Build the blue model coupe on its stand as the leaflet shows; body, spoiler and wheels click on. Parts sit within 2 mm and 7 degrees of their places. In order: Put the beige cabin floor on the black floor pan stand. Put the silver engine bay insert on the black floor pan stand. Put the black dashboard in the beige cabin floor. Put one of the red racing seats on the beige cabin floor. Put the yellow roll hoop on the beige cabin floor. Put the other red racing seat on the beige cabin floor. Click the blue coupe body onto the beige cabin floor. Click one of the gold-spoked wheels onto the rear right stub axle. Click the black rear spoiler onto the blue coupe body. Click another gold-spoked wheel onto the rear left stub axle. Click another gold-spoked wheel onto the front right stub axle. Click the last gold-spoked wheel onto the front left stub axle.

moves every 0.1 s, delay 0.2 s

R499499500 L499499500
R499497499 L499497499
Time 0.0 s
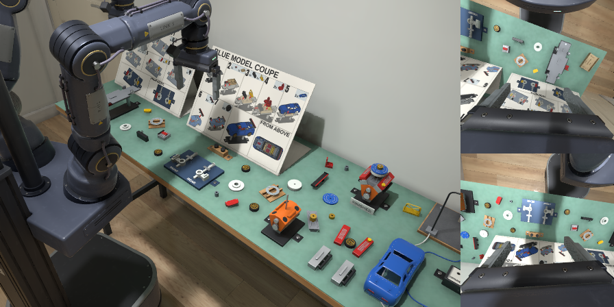C538 R478635492500600500413500549110e425578434 L416631564500600500413500549110e344581535

R499491499e500492500 L499492499e500492500
R498484499e500484500 L498484499e499483500
R498477500e500478500 L498477500e500478500
R499472500e500478500 L498473500e501478500
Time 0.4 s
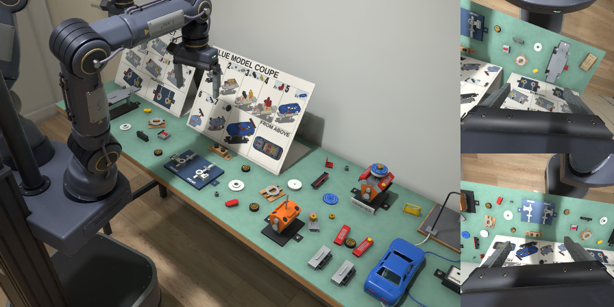C538 R478632492500600500413500549110e425577434 L416629564500600500413500549110e344581535

R499472500e501478501 L499473499e501478500
R499478499e500479500 L499477499e500479500
R498479499e500478500 L499478500e500479500
R498478499e500479500 L499478500e500479500
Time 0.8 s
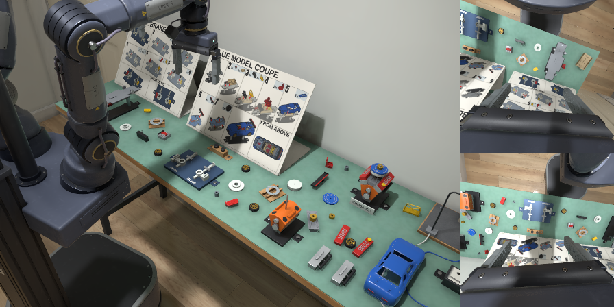C538 R478622492500600500413500549110e425568434 L416618564500600500413500549110e344571535

R499477500e500479500 L499478500e500479500
R499478500e500479500 L499478499e500479500
R499479500e500479500 L498479499e500479500
R498480499e500479500 L498480499e499479500
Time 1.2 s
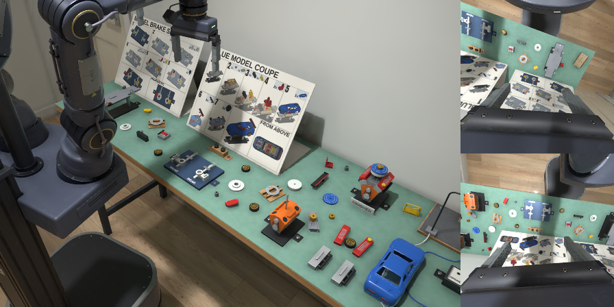C538 R478613492500600500413500549110e425559434 L416609565500600500413500549110e344562535

R498484499e500479500 L498484500e499479501
R499492499e500486500 L499492500e499486501
R499497500
hold
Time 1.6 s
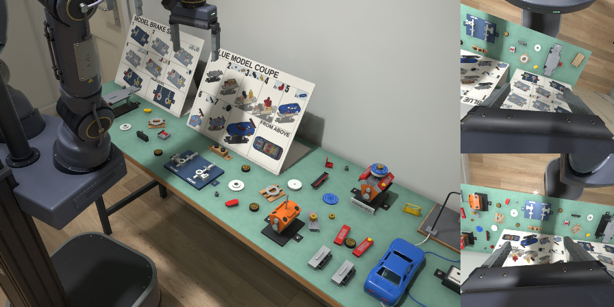C538 R478606492500600500413500549110e425550434 L416602565500600500413500549110e344554535

hold
hold
L498499499
B501506495
B504519485
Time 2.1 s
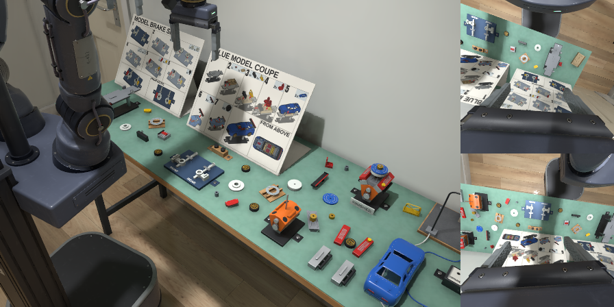C538 R478606492500600500413500549110e425549434 L416602565500600500413500549110e344552535

B507534473
B510546464
B512555457
B513558455
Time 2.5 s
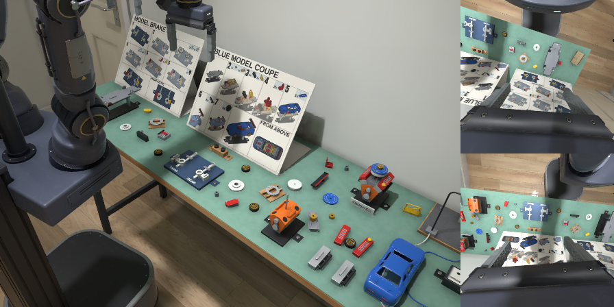C538 R474606492499600500415499552110e418549436 L414602566500600500415500552110e340552540

B513555456
B511547462
B508536471
B505523482
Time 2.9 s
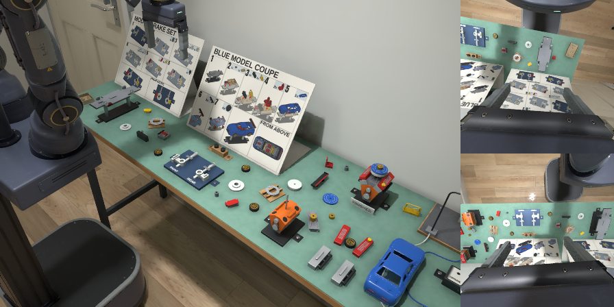C538 R457605494500600500422500562110e396549445 L408602576500600500422500562110e333552558

hold
hold
hold
hold
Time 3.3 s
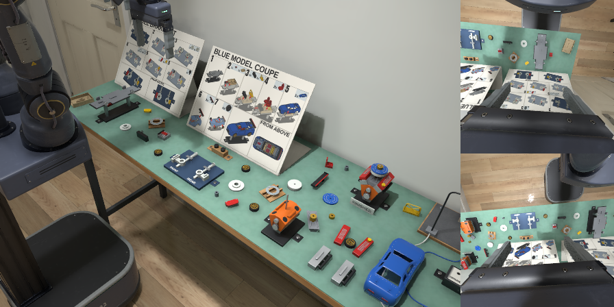C538 R450605495500600500426500567110e387549450 L406602580500600500426500567110e330552567

hold
hold
hold
hold
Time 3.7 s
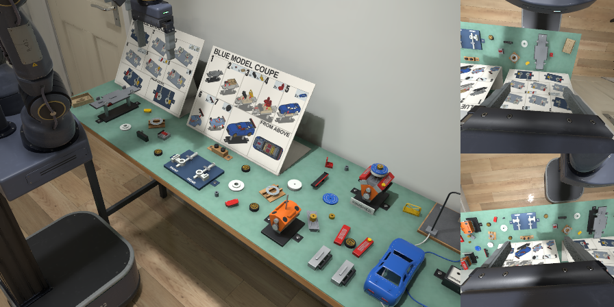C538 R451606495500600500426500567110e387549450 L407602579500600500426500567110e330552567

R497512506500499500460 L490510501500501500460
R495526513500499500460 L481521503500501500460
R493539520500498500460 L473530504500502500460
R493545523 L469536504500503500500
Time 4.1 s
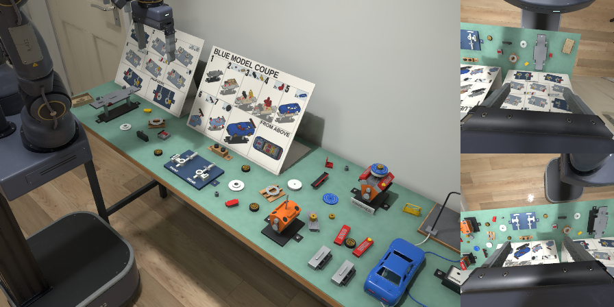C538 R451609496499600500425500566110e387549450 L405605580499600500426500568110e329552567

R493548524500498499460 L467539505500503500472
R492548524500498499460 L466539505500502500500
R492549524501498500465 L465540505500503500500
R493547524501498500500 L467539505500503499500
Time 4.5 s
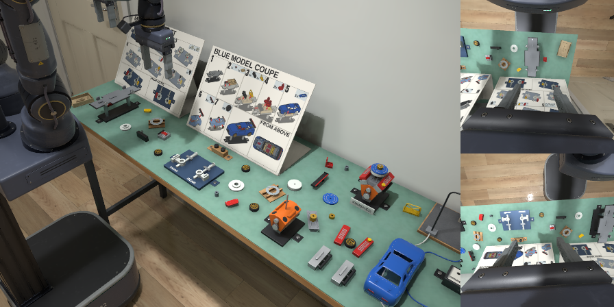C538 R449629506500600499423500564073e393549453 L392621582500600500429500570067e318549569

R493549524501498500500 L466540505500503500500
R493549524500498499500 L466539505500502500500
R493549524500498499500 L466539504500503500500
R493548523501497500500 L467539504500503500500
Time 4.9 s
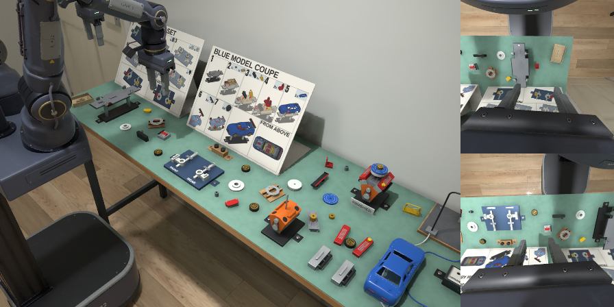C538 R446650516499600500422500562045e404550461 L378638584500600500432500573067e308548570

R493550522 L466540505500503500500
R495549519501498499500 L468539504500502500500
R495550514500498499500 L467541504500502500500
R497547509 L469541504500503500500
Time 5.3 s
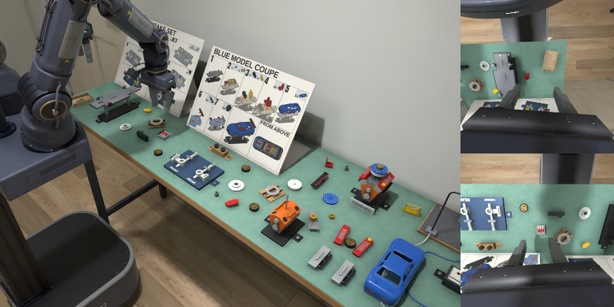C538 R443671526499600500420500560045e418555475 L365655586500600500435500576067e304548571

R498538504 L473543504500503500500
R499527501 L478545503500503500500
R500513499 L485545501
L490544500501501500500
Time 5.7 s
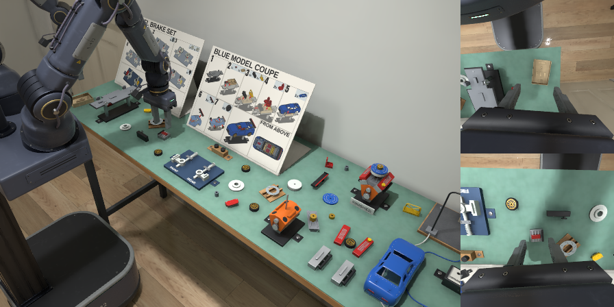C538 R442689529500600499419500559045e429563489 L353673588500600499438500578067e307550575

L495534500
L498523500
L499511500
hold
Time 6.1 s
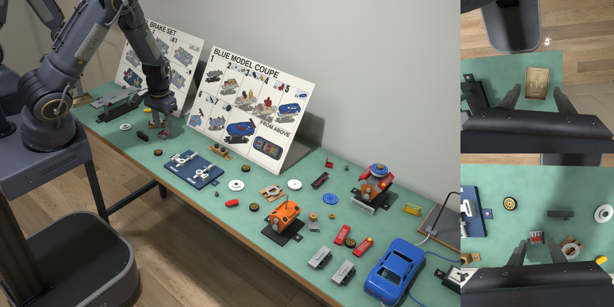C538 R443691529500600500419500559045e431565491 L349690588500600500439500579067e323556583

hold
hold
hold
hold
hold
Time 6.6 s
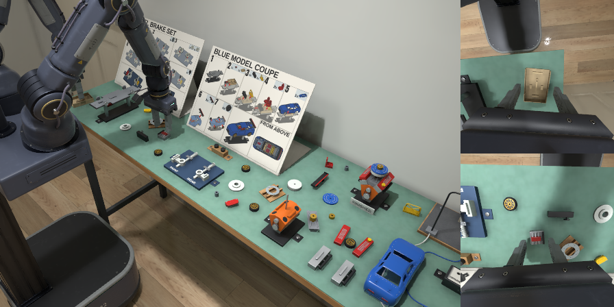C538 R443691529500600500419500559045e431565491 L349691588500600500439500579067e326558583

hold
R498499499
hold
R499499500
hold
R499501500 L499501499
R499509499 L499509499
R499517499 L499516499
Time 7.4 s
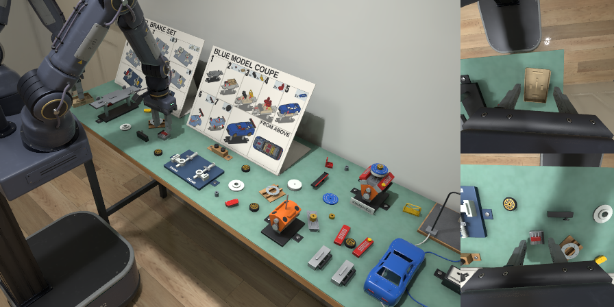C538 R442691529500600500419500559045e431565491 L350691588500600500439500579067e326558583

R500519500 L500518499
R500515500 L500515499
R499508499 L499509499
hold
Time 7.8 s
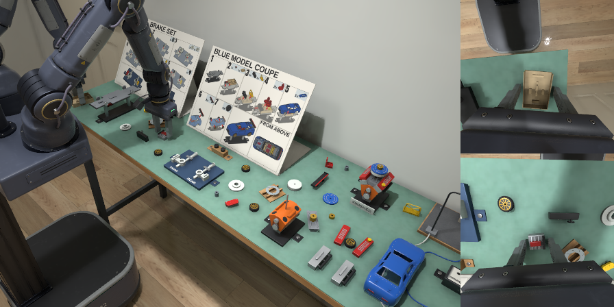C538 R443698529500600500419500559045e433568495 L350698588500600500439500579067e333562585

hold
R499500499500500500477 L499499500500501500477
hold
hold
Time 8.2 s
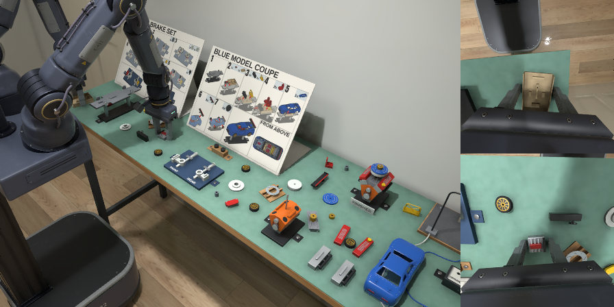C538 R442699529500600500419500559045e434569497 L349699588500600500439500579067e336563585

L500500499
R499499500
hold
hold
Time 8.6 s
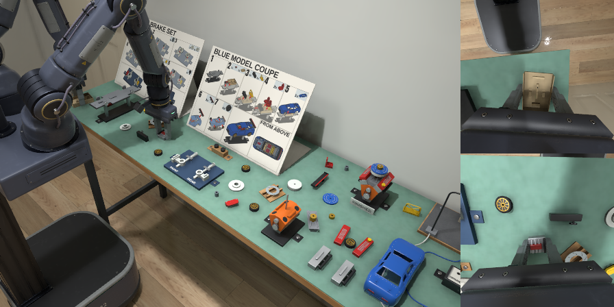C538 R442699529500600500419500559034e434570497 L350699588500600500440500580056e336563586

hold
R499485499 L499487500
R499469499 L500473500500499500500
R499455500 L504461503500497500500
R499449500 L509457508500495500500
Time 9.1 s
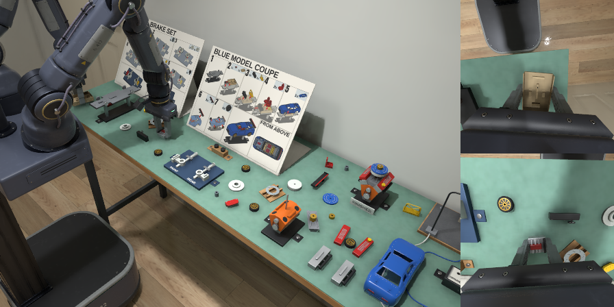C538 R442695529500600500419500559033e433568496 L350696588500600500440500580056e334562585

R499445500500499500500 L515455512500493500500
R497446501500498500500 L517456513499492500500
R490449504500494500500 L518458513499492500500
R481457508500489501500 L516462513500493500500
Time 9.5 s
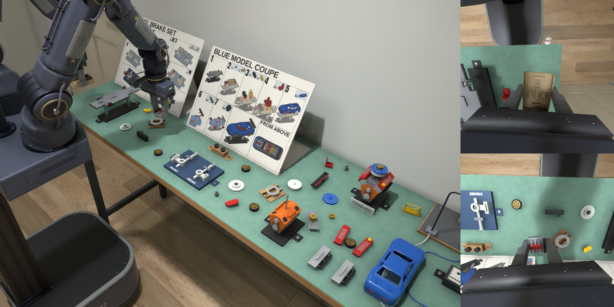C538 R442674529500600500419500558033e423558482 L354678592500600500433500574056e316553580

R474471512500484501500 L513470510500495500500
R471486513500482500500 L508480507500496500500
R470495514500481500500 L504490504
R468499514500481500500 L501496501
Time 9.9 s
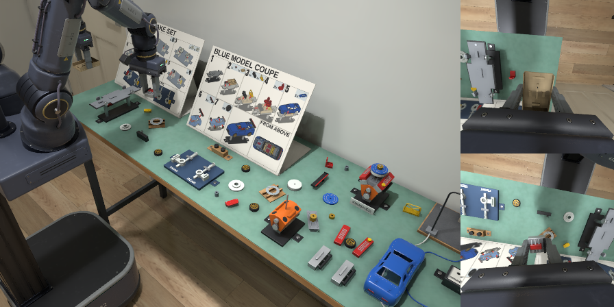C538 R434658533500600500410500543033e414553474 L361663596500600499427500568056e308551576

R468500514500481500500
R468500514500480500500
R469500514500481500500 L499499499
R469500514500481500500e505503512
